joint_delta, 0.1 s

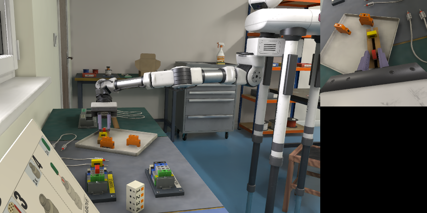R joints -31 90 107 45 120 102 -117, 878 269 39, -19 73 -66, 97 24 -1, 24. Torso joints 579. Base. Camera 586 1443 396, 5 -98 -21, -100 -6 3

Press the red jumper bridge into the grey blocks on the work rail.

R500500500499500499500500
